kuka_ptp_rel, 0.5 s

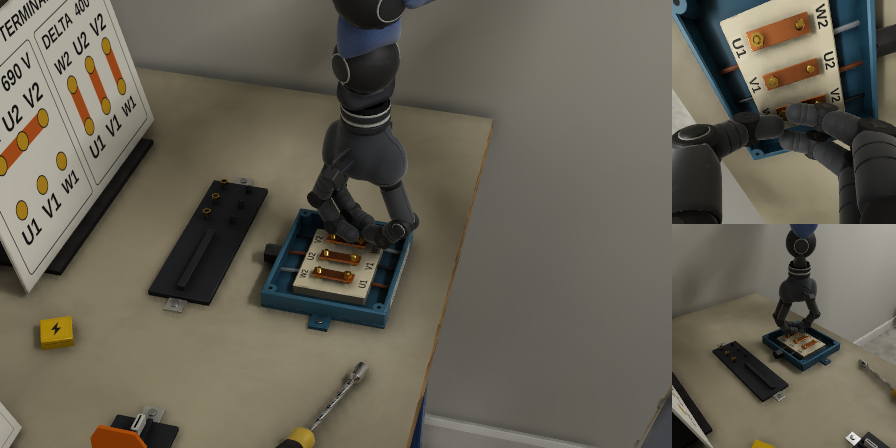R joints 108 42 -115 118 -75 5 160, 670 -230 832, 0 -4 -100, 100 7 0, 0, tips 0 -11 159, 15 11 160, -15 7 158. Torso joints 591. Base. Camera -25 680 1718, 50 -62 -60, -77 -64 2

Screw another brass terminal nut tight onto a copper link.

PTP_REL {A1 0.59, A2 -0.20, A3 -0.69, A4 0.07, A5 0.61, A6 0.22, A7 2.82}
